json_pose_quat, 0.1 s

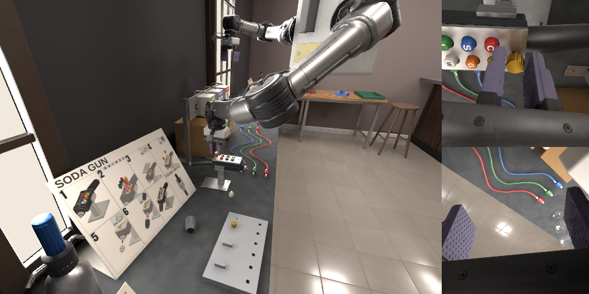R 326 -402 510, 4 3 -100, 47 -88 -1, 94. L 441 58 170, 0 0 -100, 87 -50 0, 22. Base. Camera 517 824 549, -11 -90 -42, -99 11 1
{"right": {"position": [0.326, -0.402, 0.510], "rotation": [0.011, -0.970, -0.242, -0.024], "gripper": 0.094}, "left": {"position": [0.441, 0.058, 0.170], "rotation": [0.003, -0.866, -0.500, 0.000], "gripper": 0.022}, "base": [0.000, 0.000, 0.000]}

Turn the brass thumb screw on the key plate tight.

{"left": {"position": [0.441, 0.058, 0.169], "rotation": [0.000, -0.728, -0.685, -0.003]}}
